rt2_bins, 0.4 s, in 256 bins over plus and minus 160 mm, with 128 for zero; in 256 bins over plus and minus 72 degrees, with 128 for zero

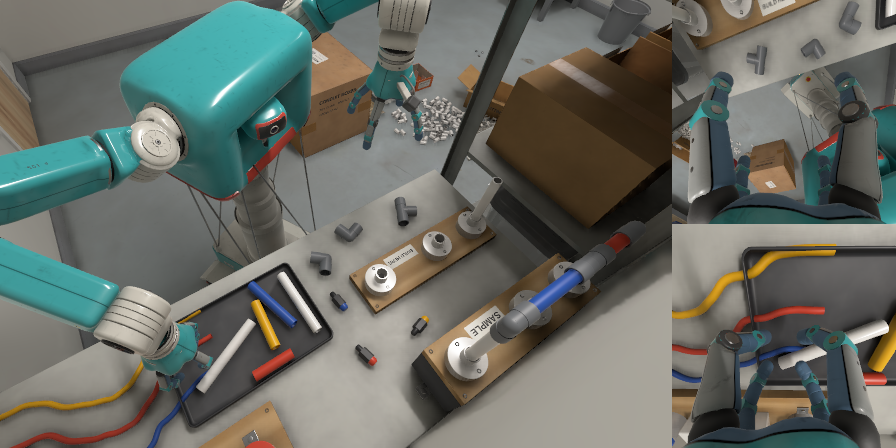R 311 -527 906, -1 0 -100, 95 32 -1, 42, tips 0 -27 123, 27 0 123, 0 28 123, -27 0 123. L 419 -1 1116, 0 0 -100, 0 -100 0, 126, tips 0 73 123, 73 0 123, 0 -73 123, -73 0 123. Base. Camera 606 -535 1580, -26 49 -83, 86 50 3

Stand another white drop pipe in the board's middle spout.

0 133 135 140 128 128 159 170 128 128 128 128 128 128 128 128 128 128 128 128 128 128 128 128 128 128 0 128 128 128 128 128 128 128 128 128 128 128 128 128 128 128
